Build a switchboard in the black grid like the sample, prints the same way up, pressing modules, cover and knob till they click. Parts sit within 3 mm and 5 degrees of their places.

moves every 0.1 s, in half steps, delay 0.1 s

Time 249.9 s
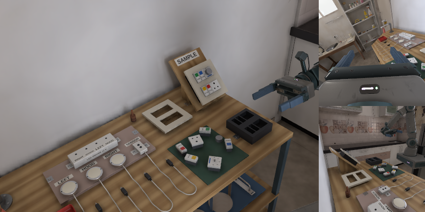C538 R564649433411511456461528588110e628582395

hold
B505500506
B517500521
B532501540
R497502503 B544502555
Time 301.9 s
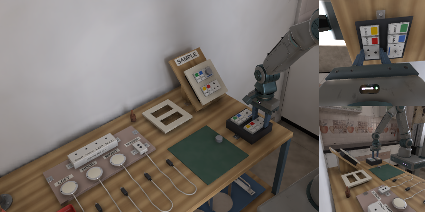C538 R578713482500600500439499579044e598588429

R501504498500500500513
R503500499
hold
hold
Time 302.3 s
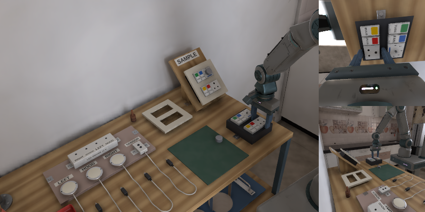C538 R578713482500600500439500579057e598588428

R498496499
R497478501
R491460501
R466452499
R432458499500500500481
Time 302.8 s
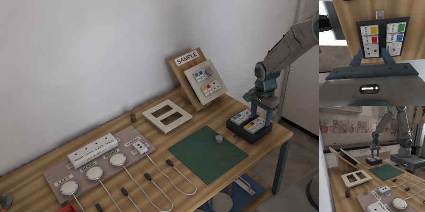C538 R577709482500600500439499579057e599586426

R404476498
R394492496e467512517
R389500497
R389502497
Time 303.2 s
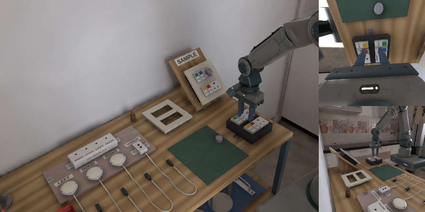C538 R560703481500600500439500579038e595587425

R387502496
R389500497
R390500501
R390500506
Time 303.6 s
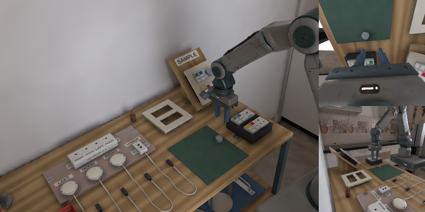C538 R537703480500600500439500579038e584591429

R392502517
R396502529
R403502548
R411500561
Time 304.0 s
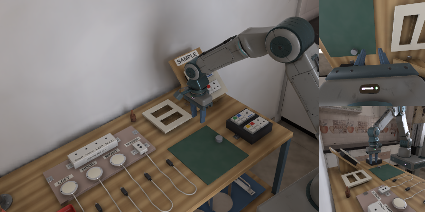C538 R514703483500600500439500580038e571599434

R422500577
R432502585
R439504588
R445508584
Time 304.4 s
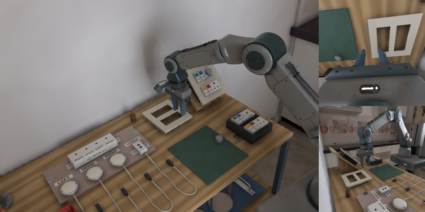C538 R497703498500600500439500579038e560614444

R458520563
R474530539
R489520517
hold
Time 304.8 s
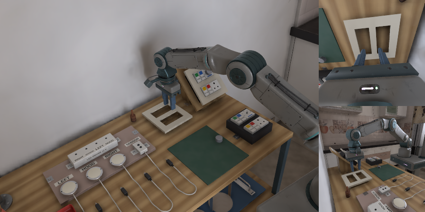C538 R488707511500600500439500579038e552632453

hold
hold
hold
R496522499500498500500
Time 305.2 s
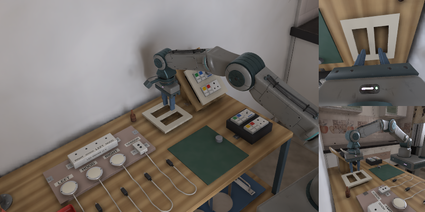C538 R488708512500600500439500579038e552633454

R493542497500496500500
R493548497
R496536499
R500520500
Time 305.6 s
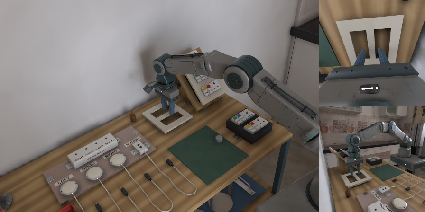C538 R487714511500600500438500578038e551635454

hold
hold
R500498500500500500474
hold
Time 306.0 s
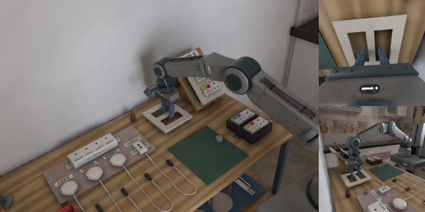C538 R487717511500600500438500578038e550636455

hold
hold
hold
hold
R500478500
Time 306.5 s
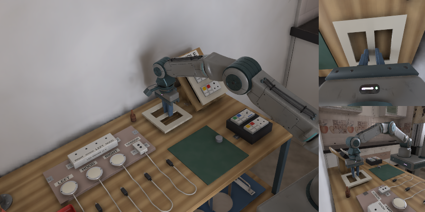C538 R487717511500600500438500578020e550637455

R503456497
R516434483
R531428465
R551448443
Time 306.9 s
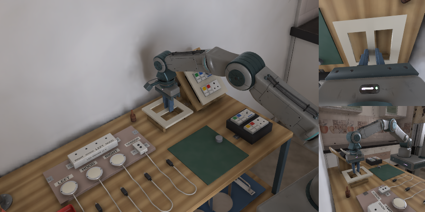C538 R489708509500600500438500578020e552632453

R566478425e555398453
R574496417
R575498416
R576500416498502499500
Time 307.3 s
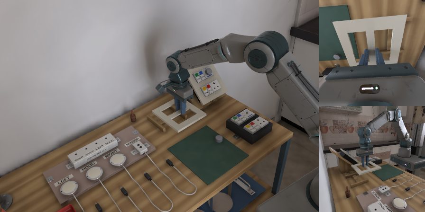C538 R502703494499600501438499578020e562611443

R579500420
R589498432
R597498446
R603500468
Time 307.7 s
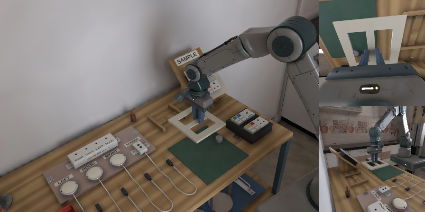C538 R520703479499600500439499579020e574597432

R607500485
R609500507
R610498522500502500500
R608498532
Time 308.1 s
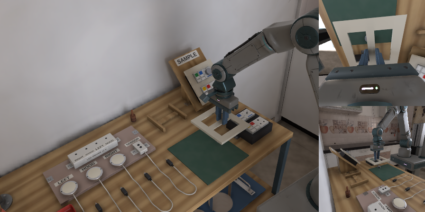C538 R542703477499600500439499579020e586590426

R607500534
R604502535
R596508534
R566522524
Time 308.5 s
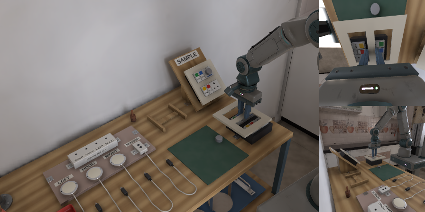C538 R564703485499600500439499579020e595587426

R536534512
R514526503
hold
hold
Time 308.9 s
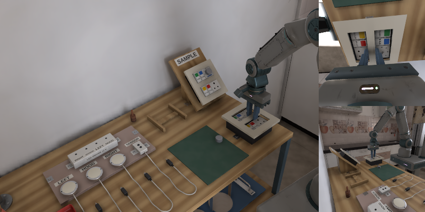C538 R571709487499600500439499579020e596588430

hold
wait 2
R497504501
R496508500
R496508500
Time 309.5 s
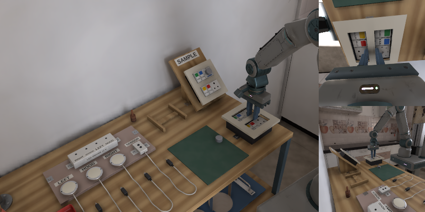C538 R571709487499600500439499579020e596588430

R498508499
hold
R500504500
hold
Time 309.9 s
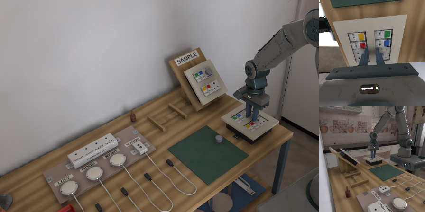C538 R570710487499600500439499579020e595589431

hold
hold
R500500500500500500510
R500500500500500500507
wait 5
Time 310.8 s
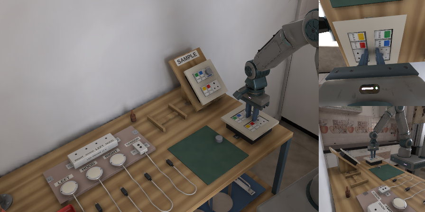C538 R570711487499600500439500579027e595589431

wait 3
R497494497500500500473
R496488494
R491490490
R488498491
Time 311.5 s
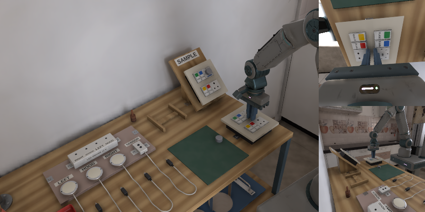C538 R570709487499600500439500579000e596588430

R490500494
R497502497
R501508498
R500518500
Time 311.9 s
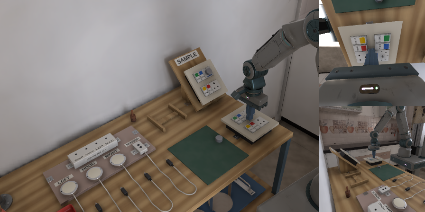C538 R568709485499600500439499579000e595588429

R499522502
R500522500
R502524501
R502530501
